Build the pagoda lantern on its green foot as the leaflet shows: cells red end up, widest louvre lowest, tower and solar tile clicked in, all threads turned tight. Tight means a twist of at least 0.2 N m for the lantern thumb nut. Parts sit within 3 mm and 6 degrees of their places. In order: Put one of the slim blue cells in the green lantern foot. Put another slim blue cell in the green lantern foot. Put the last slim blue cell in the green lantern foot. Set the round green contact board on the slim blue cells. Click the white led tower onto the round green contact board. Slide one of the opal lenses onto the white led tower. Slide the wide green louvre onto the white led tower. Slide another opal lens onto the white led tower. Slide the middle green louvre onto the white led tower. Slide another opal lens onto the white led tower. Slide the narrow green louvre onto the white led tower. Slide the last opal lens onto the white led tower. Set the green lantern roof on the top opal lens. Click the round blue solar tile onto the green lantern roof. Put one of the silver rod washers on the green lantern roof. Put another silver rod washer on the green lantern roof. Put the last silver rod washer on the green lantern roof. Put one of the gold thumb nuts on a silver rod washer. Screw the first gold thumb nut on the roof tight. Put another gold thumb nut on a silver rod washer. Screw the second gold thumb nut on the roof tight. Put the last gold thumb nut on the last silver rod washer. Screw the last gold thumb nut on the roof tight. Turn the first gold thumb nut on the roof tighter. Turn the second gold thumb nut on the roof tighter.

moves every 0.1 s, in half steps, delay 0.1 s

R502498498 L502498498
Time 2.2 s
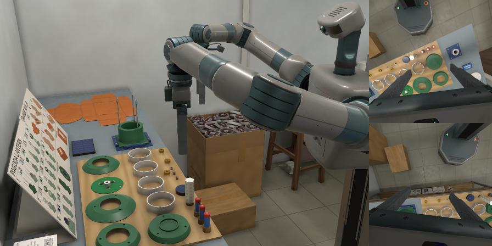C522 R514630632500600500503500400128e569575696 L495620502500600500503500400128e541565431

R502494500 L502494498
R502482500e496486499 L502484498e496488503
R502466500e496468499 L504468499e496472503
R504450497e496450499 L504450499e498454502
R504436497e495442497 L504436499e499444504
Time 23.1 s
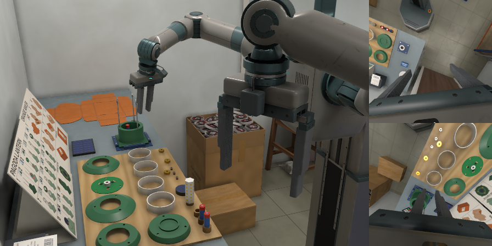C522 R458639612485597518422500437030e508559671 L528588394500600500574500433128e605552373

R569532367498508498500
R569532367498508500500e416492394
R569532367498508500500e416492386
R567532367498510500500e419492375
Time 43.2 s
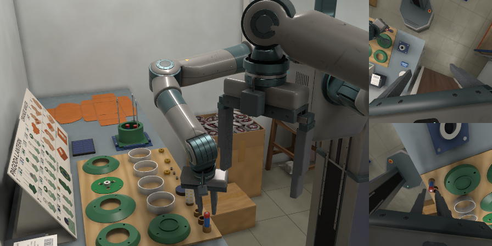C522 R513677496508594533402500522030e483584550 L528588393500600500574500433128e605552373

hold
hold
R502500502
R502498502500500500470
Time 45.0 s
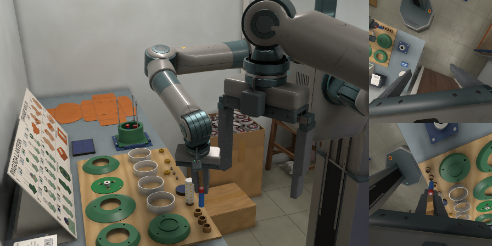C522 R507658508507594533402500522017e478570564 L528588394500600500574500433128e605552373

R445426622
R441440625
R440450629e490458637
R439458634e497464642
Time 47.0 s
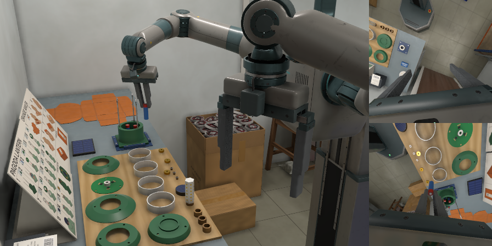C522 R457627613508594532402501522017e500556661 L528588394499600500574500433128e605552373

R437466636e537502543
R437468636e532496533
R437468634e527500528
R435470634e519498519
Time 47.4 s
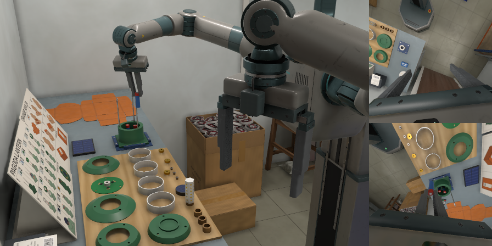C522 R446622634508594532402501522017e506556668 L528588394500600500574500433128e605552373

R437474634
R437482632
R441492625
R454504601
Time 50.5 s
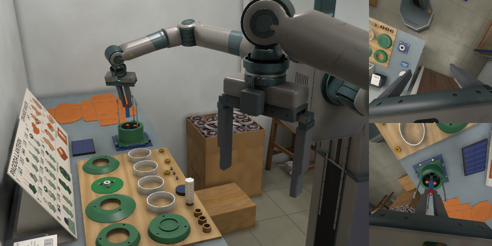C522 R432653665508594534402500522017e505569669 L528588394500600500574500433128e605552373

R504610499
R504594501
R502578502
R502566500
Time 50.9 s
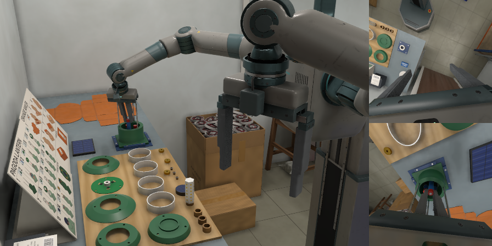C522 R432669665507594534402500522017e503575667 L528588394500600500574500433128e605552373

R502554500
R502540500
R502524500
hold
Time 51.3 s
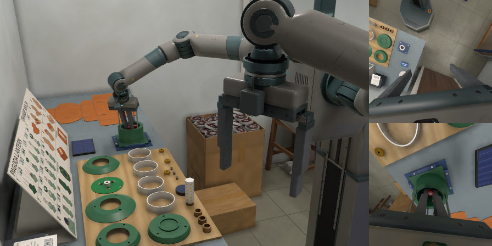C522 R432677665507594534402500521017e502579666 L528588394500600500574500433128e605552373

hold
hold
hold
R502500500500500500510
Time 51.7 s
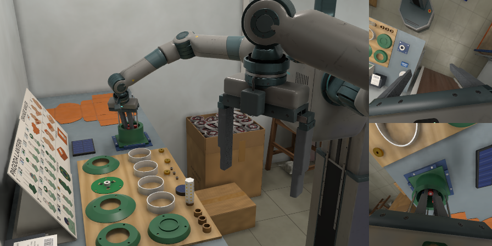C522 R432677665507594534402500521017e502579666 L528588394499600500574500433128e605552373

R502500500500500500508
hold
hold
hold
hold
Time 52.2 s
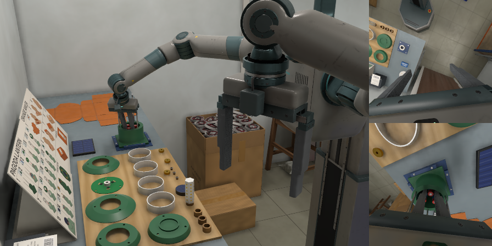C522 R432678665507594534402500521025e502579666 L528588394500600500574500433128e605552373

hold
R502480500
R502458500
R502420500e508464511
R502388500e514450514
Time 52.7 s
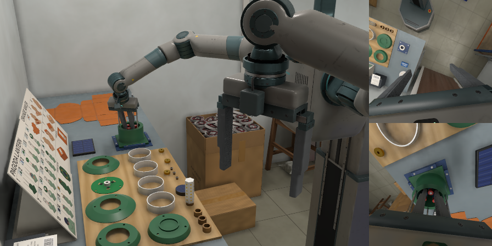C522 R432674665507594534402500521025e503577667 L528588394500600500574500433128e605552373

R502364502e517442515
R504356499
R504352499
R504354497
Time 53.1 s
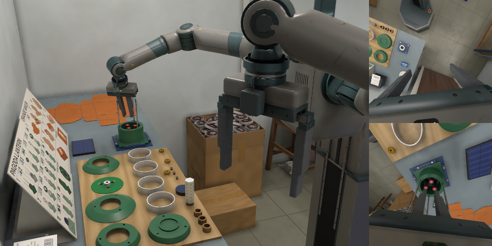C522 R432654664506594534402499521025e506568670 L528588394500600500574500433128e605552373

R502368486498502498500
R498390466496504499500
R496430428494510501500
R493466394492514501500
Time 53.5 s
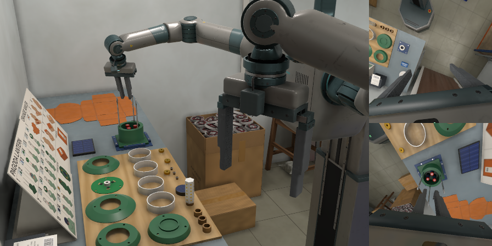C522 R432634662507595532403500522025e506562669 L528588394500600500574500433128e605552373

R491500370490518502500e450490445
R489522358488520502500e448496440
R489542360488520504500
R490558364487520504511
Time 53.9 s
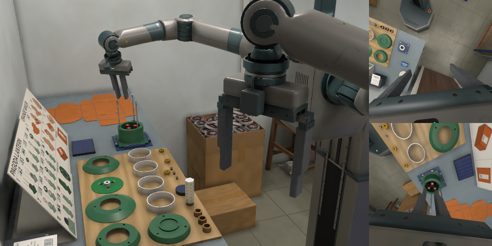C522 R430632644508596527405500530025e501561663 L528588394500600500574500433128e605552373

R490572368487520506500
R491580372487520506500
R491582374487520506500
R489582374487520506500
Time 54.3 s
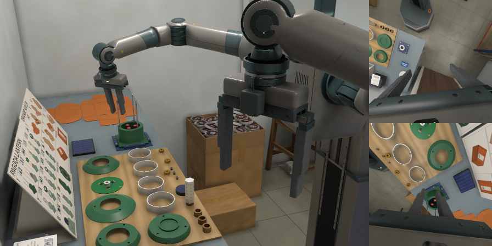C522 R428643623509598520409499541036e493564655 L528588394500600500574500433128e605552373

R490582376487520506500e459536434
R490584376487520506500
R490584376487520508500
R490584376487520508500
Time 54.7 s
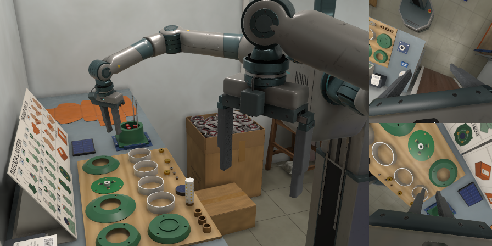C522 R425656603508599513414500551036e487570645 L528588394500600500574500433128e605552373

R488582374487520510500
R488582376487520510500
R488580378489520510500
R489576386489518508500
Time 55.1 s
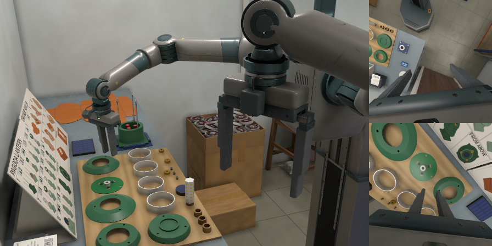C522 R423670582504600506420500560036e481578633 L528588394500600500574500433128e605552373

R493562406491516508500
R495546432
R497526460495506505500
hold
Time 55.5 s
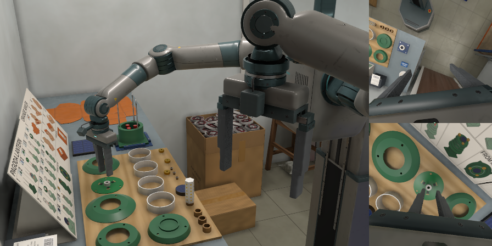C522 R421681566501600501426500567036e478585622 L528588393500600500574500433128e605552373

hold
hold
hold
hold
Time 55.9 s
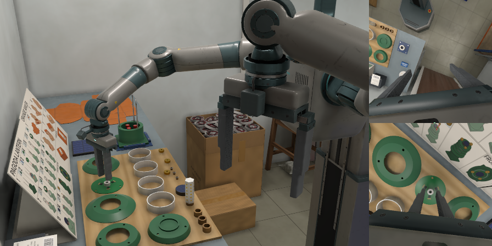C522 R421683564500600500427500568036e478586621 L528588394499600500574500433128e605552373

hold
R501498504
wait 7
R502508502
R502518502
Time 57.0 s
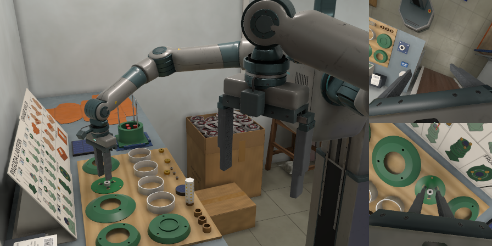C522 R421683564500600500427500568036e478586621 L528588394500600500574500433128e605552373

R502530500
R500534500500502500500
R500534500
R502528502
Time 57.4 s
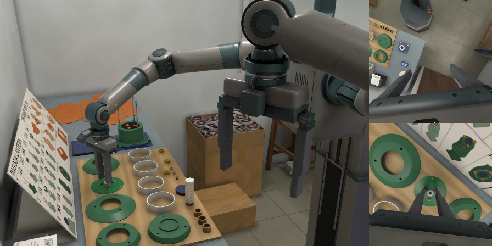C522 R421687564500600500427500569036e478590620 L528588394499600500574500433128e605552373

R502518502
hold
hold
hold
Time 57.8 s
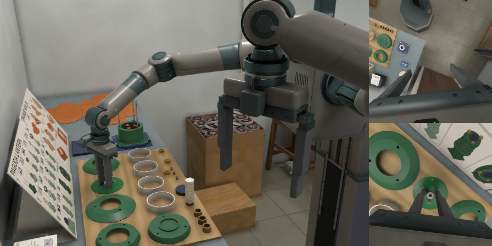C522 R421690563500600500427500569036e478591619 L528588394500600500574500433128e605552373

R502498502500500500464
hold
hold
hold
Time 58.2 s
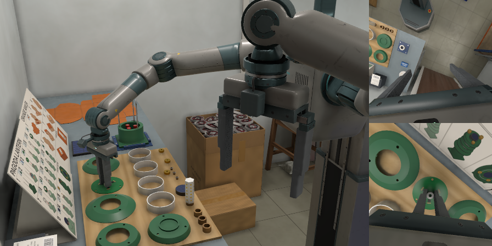C522 R421691563500600500427500569022e478591619 L528588394500600500574500433128e605552373

hold
R501498504
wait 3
R502498502
R502496502
R502482502
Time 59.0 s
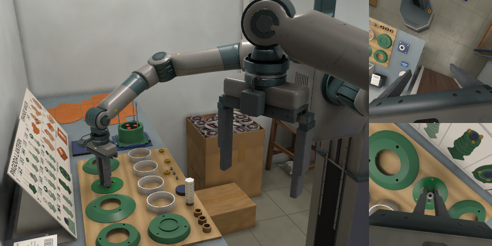C522 R421691564500600500428500569022e478591619 L528588394500600500574500433128e605552373

R502462502
R501440508e498464511
R503422518500502500500e499450520
R506412548500506500500e507444545
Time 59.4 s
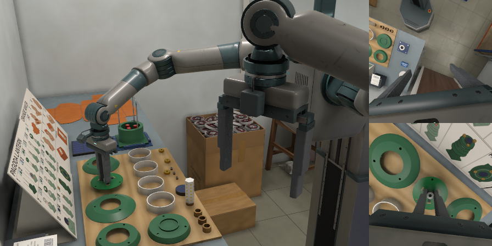C522 R421685564500600500427500569022e478588620 L528588394500600500574500433128e605552373

R511410577500512500500
R512410608500516500500
R513412619500518498500
R512412626500518498500
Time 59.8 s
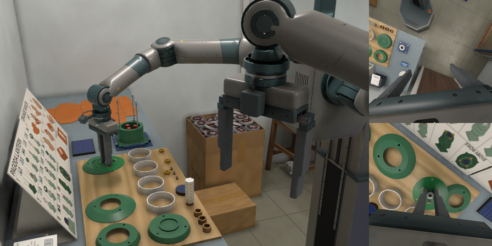C522 R422671576499600500432499573022e480579631 L528588394500600500574500433128e605552373

R512414626500518498500
R514414625500518498500
R514414625500518500500
R514412625500518500500
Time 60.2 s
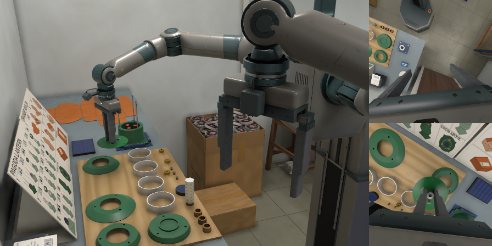C522 R424655598500600500441500580022e490571651 L528588394500600500574500433128e605552373

R514414625502518500500
R513414628502518498500
R512414626502518498500e548470555
R513420630500520498500e549470553
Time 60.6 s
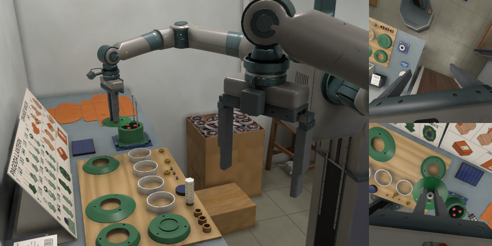C522 R426642618500600500449500586022e499566663 L528588394500600500574500433128e605552373

R515426631500520500500
R517442639502520500500
R517458643502520500500
R516476647502518500500
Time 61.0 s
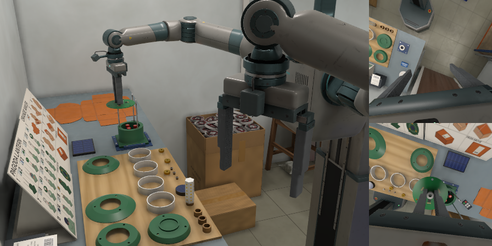C522 R428632637500600500458500591022e506563669 L528588394500600500574500433128e605552373

R514488648500518500500
R514496636500516500500
R513502615502514500500
R511512581502510500500
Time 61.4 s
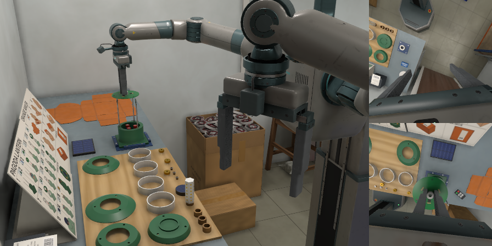C522 R430631662500600499468501595022e514565677 L528588394500600500574500433128e605552373

R508520547
R506518521502504502500
hold
hold
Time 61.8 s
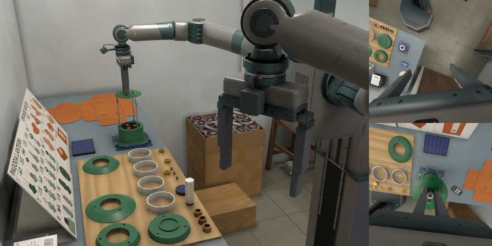C522 R431634668500600500470500595022e516567678 L528588394500600500574500433128e605552373

R502498502
hold
R502498500
hold
hold
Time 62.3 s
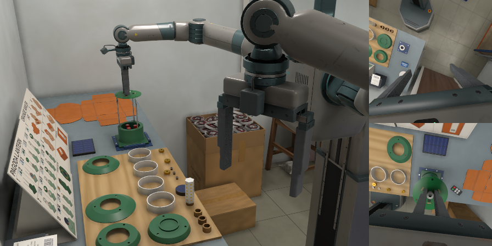C522 R431634668500600501470499596022e516567679 L528588394500600500574500433128e605552373

R501498496
hold
hold
hold
R504496499
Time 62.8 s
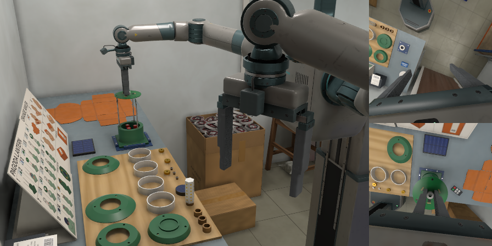C522 R431634668500600501470499596022e516567678 L528588394500600500574500433128e605552373

hold
hold
hold
hold
R502498500
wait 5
R504496501
hold
hold
hold
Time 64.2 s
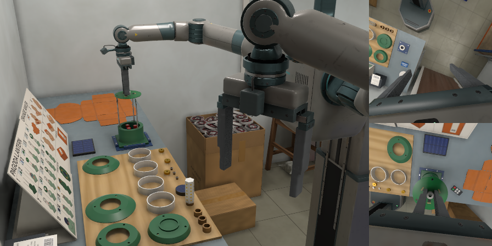C522 R431634668500600501470499596022e516567679 L528588394500600500574500433128e605552373

R502498500
hold
R502502500
R502508500
R502512500
R502514500498500500500
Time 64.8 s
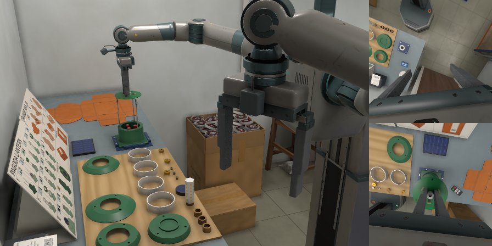C522 R431635668500600501470499596022e516567679 L528588394500600500574500433128e605552373

R502514500
R502512500
R502510500500500500500
hold
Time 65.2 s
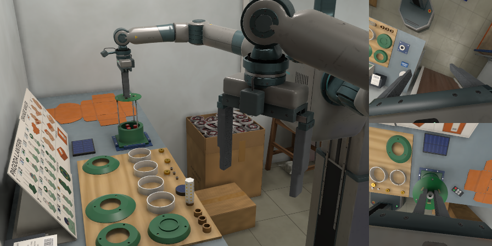C522 R431637668500600500470500596022e516568679 L528588394500600500574500433128e605552373

hold
hold
hold
R504514499
R504532499
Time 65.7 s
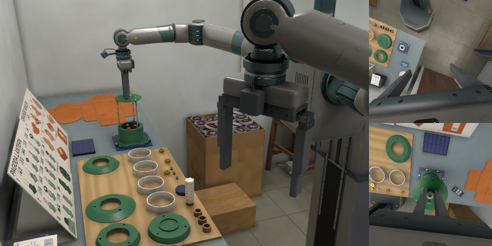C522 R431638668500600500470500596022e516568678 L528588394500600500574500433128e605552373

R504558499e493508495
R502574500e489518494
R502586500e489520492
R502590500
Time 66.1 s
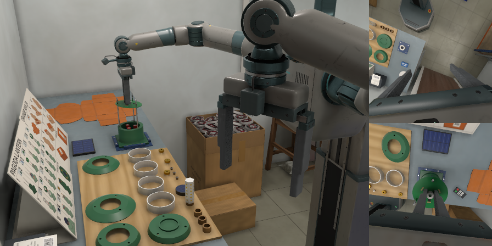C522 R431647668500600500471500596022e516570678 L528588394499600500574500433128e605552373

R502590500
R502590500
R502584500
R502576500
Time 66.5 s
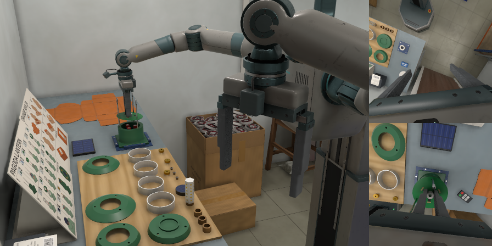C522 R431662668500600500471500596022e514574677 L528588394500600500574500433128e605552373

R502558500
R502542500
hold
hold
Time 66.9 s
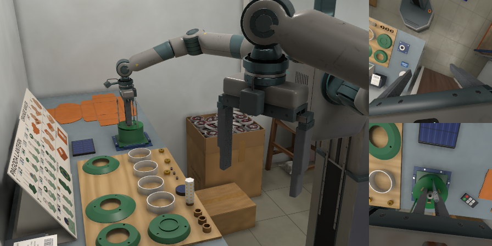C522 R431672668500600500471500596022e512578676 L528588394500600500574500433128e605552373

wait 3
R502500500
hold
hold
R504498499500498500510
R504498499500498500509
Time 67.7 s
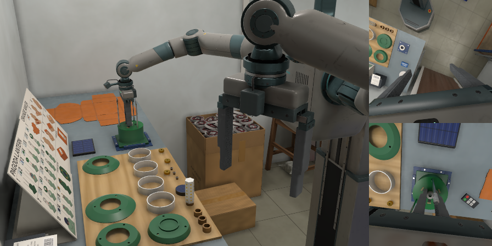C522 R431672668500600500471500596022e512578675 L528588394500600500574500433128e605552373

hold
hold
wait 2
R502480500
R502458500
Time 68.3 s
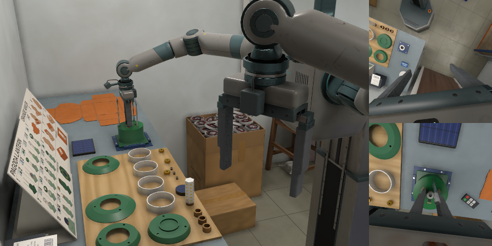C522 R431672668500600500470500595031e512578676 L528588394500600500574500433128e605552373

R502420500
R502388500
R502364500
R502354498e509454505
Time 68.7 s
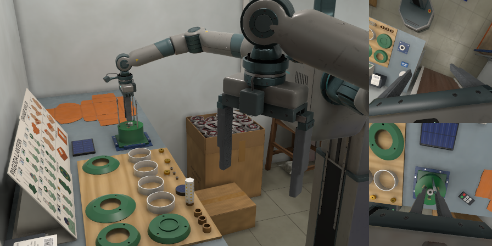C522 R431663668500600500470500595031e514575677 L528588394500600500574500433128e605552373

R503356495e506450501
R508364489
R520394464
R536428435
